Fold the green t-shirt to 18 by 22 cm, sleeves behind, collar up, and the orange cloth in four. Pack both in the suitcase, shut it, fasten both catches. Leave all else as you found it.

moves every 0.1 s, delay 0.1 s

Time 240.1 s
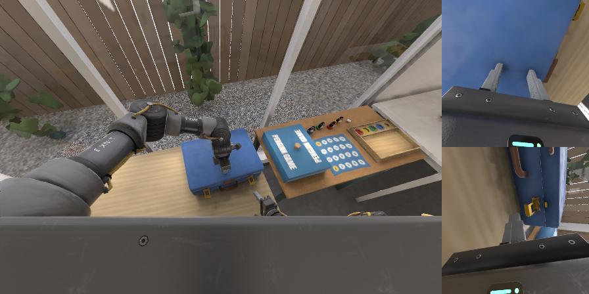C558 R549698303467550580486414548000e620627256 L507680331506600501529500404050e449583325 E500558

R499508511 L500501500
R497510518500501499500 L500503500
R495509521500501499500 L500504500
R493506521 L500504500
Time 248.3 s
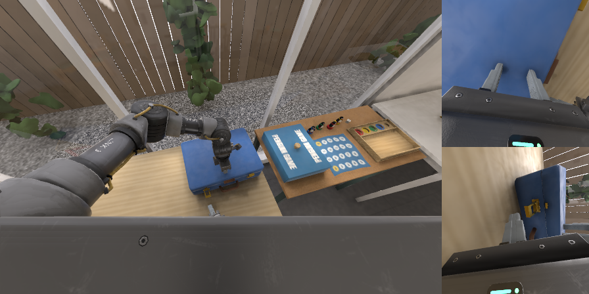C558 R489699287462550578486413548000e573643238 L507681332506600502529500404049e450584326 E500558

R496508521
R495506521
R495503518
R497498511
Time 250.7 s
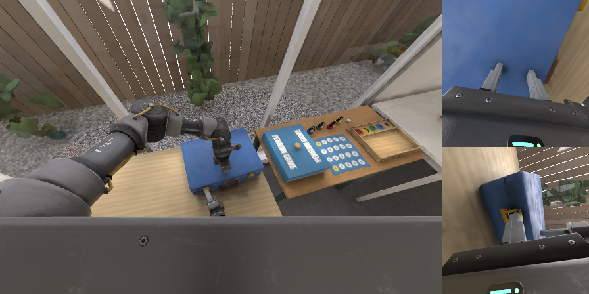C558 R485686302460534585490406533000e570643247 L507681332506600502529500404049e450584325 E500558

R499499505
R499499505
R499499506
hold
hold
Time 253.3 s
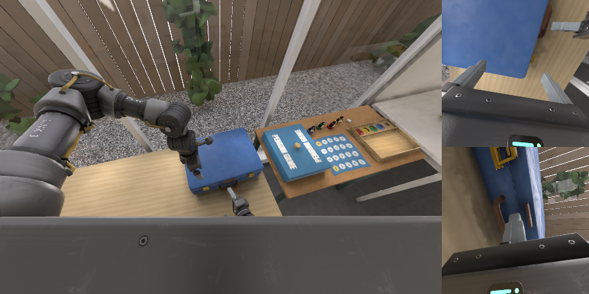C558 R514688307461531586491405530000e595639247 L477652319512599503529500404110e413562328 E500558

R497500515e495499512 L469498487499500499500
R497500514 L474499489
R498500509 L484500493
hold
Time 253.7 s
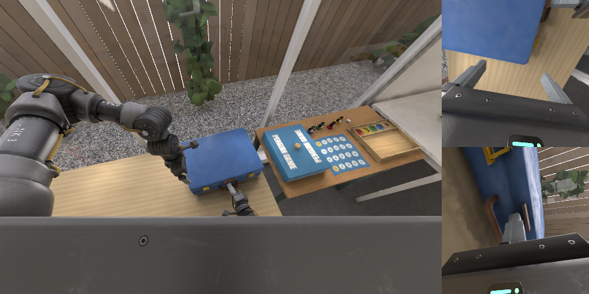C558 R513689312461531587491405530000e595639251 L465651314513599503529499404110e400562323 E500558

R500500500 L500500499
hold
L500500500
hold
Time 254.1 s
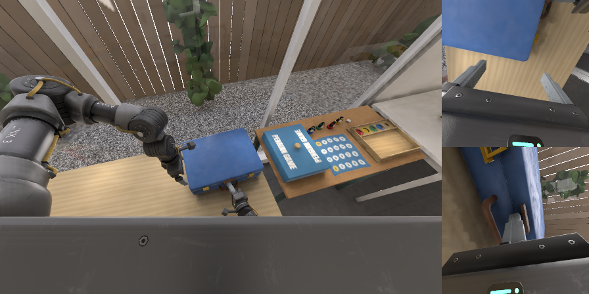C558 R513689313461531587492405530000e594639251 L463651313513599503529499404110e398562322 E500558

R499499500
R499497500
R500496500
R501495500
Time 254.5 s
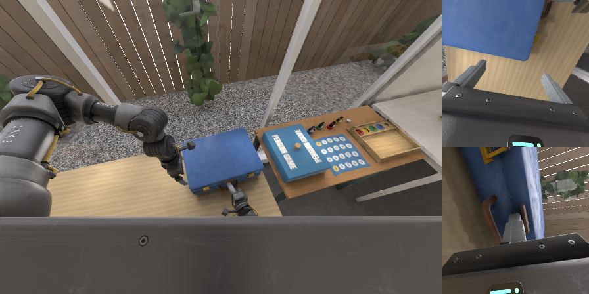C558 R513688313461531587491405530000e594639251 L463651313513599503529499404110e398562322 E500558

R501495500
R500495500
R500495500
R500496500501500500500
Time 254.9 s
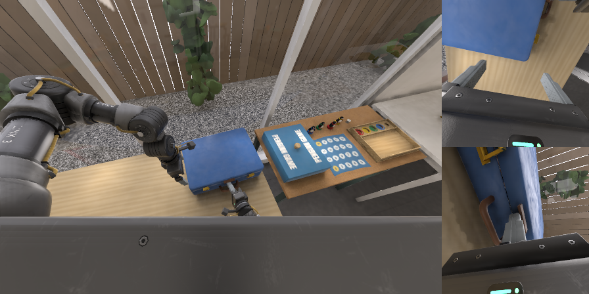C558 R513687313461532587491405531000e595639251 L463651313513599503529499404110e398562322 E500558

R500497499
hold
hold
hold
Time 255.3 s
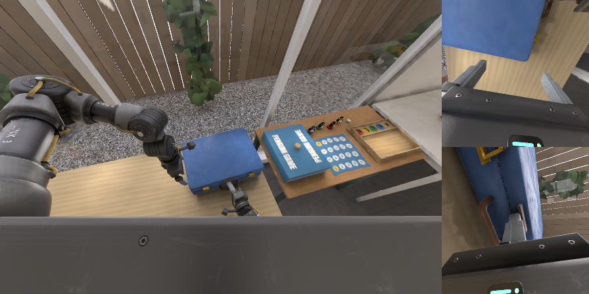C558 R513686313461531587491405530000e595639251 L463651313513599503529499404110e398562322 E500558

R500500499
R500502499
R500503499
R500503499
R501504496
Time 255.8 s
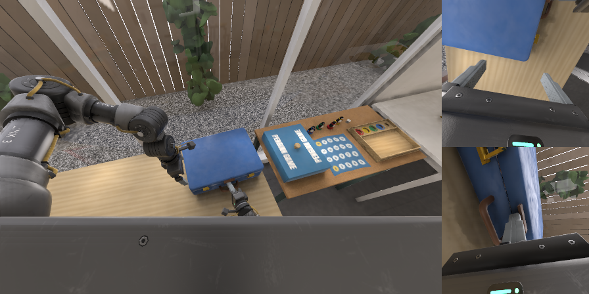C558 R513687313461531587491405530000e595639251 L463651313513599503529499404110e398562322 E500558

R503504493
R506502486499500500500
R510500480498500499500
R514497475497500499500
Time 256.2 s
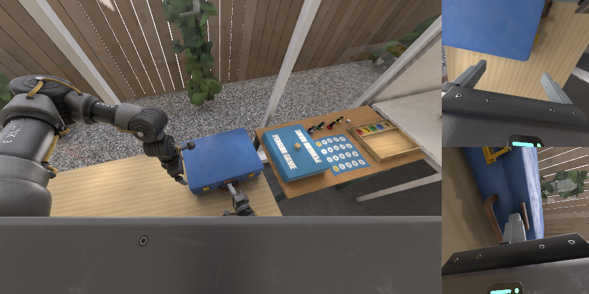C558 R514688310461532587491405531000e595639249 L463651313513599503529499404110e398562322 E500558

R515494475
R511495482
Re504499499
hold
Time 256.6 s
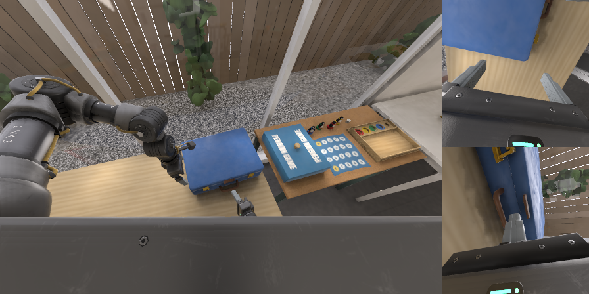C558 R519686302461534586490406533000e601638244 L463651313513599503529499404110e398562322 E500558

hold
hold
R503498499499500500540
R507494498498500500540
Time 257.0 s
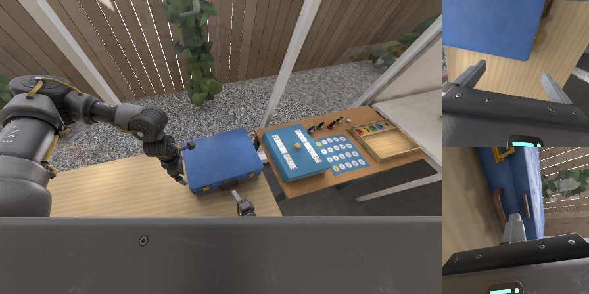C558 R519686302461534586490406533000e601638245 L463651313513599503529499404110e398562322 E500558

R513490497496499499540
R517486497495498499540
R523482496494498499540
R525479495493498499540
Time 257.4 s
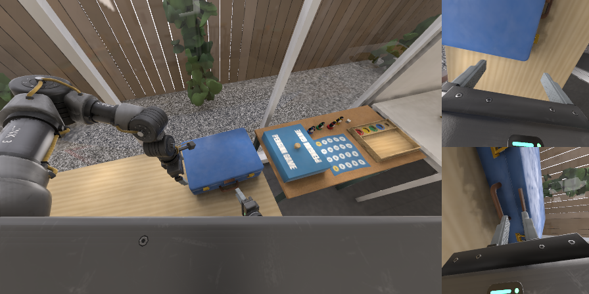C558 R524682301460539583489408538033e607635246 L463651313513599503529499404110e398562322 E500558

R529477494492498499540
R529476494492498499540
R529476495492497500540
R528477495493497500500e535472508
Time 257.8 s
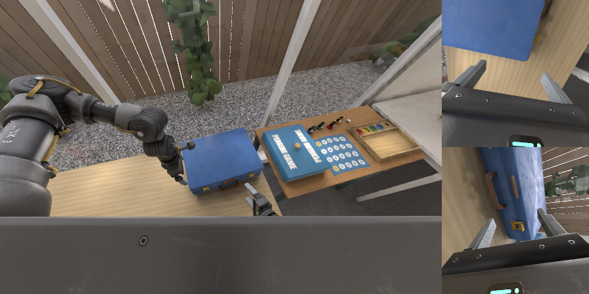C558 R535673299459548578486413547091e621628247 L463651313513599503529499404110e398562322 E500558

R525479496494498499500
R521483496494499499500
R515487497496499500500
R510492498497499500500
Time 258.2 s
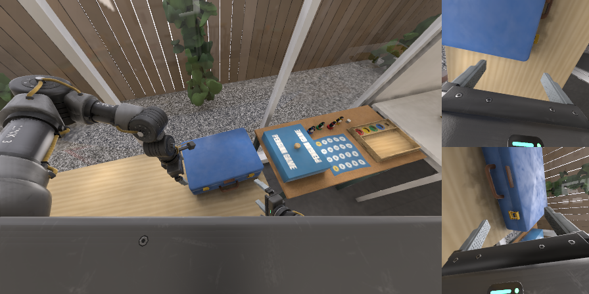C558 R544666297458555572484417554109e633618249 L463651313513599503529499404110e398562322 E500558

R505496499
hold
hold
hold
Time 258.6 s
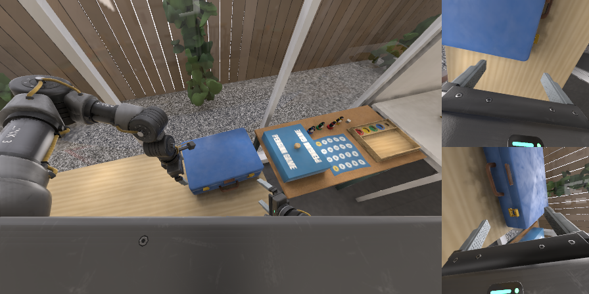C558 R546664297457556571484418555109e637614250 L463651313513599503529499404110e398562322 E500558

hold
hold
hold
hold
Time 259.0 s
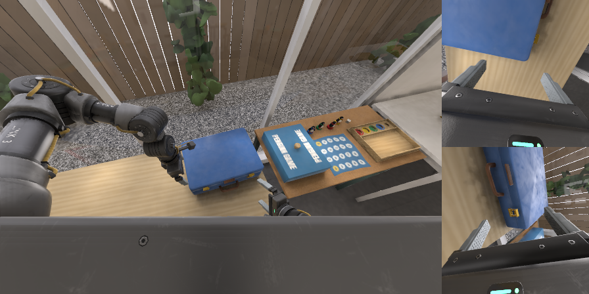C558 R546664297457556571484418555109e637614250 L463651313513599503529499404110e398562322 E500558

hold
hold
hold
hold
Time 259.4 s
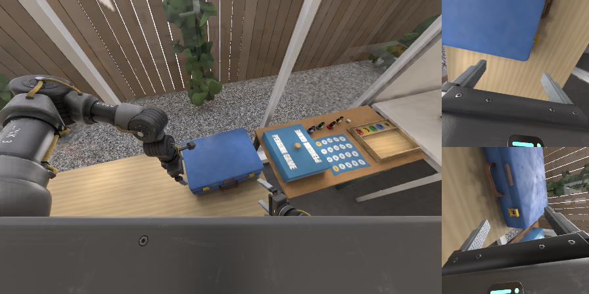C558 R546664297457556571484418555109e637614250 L463651313513599503529499404110e398562322 E500558

done
